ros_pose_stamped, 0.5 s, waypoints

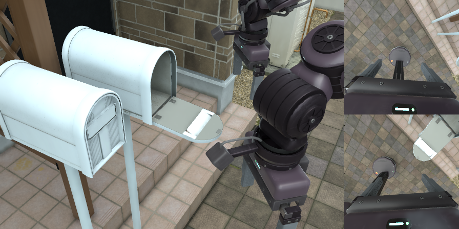R 300 -415 1321, 0 0 -100, 0 -100 0, 110. L 444 -3 1370, 0 0 -100, 0 -100 0, 110. Camera 656 298 1835, -17 -76 -63, -98 22 0
right_pose: {position: {x: 0.3002, y: -0.4154, z: 1.3211}, orientation: {x: -1.000, y: 0.000, z: 0.000, w: 0.000}}
right_gripper: {position: 0.1100}
left_pose: {position: {x: 0.4442, y: -0.0034, z: 1.3701}, orientation: {x: -1.000, y: 0.000, z: 0.000, w: 0.001}}
left_gripper: {position: 0.1100}

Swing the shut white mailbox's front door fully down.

right_pose: {position: {x: 0.3124, y: -0.4257, z: 1.3080}, orientation: {x: -0.998, y: -0.036, z: -0.057, w: 0.002}}
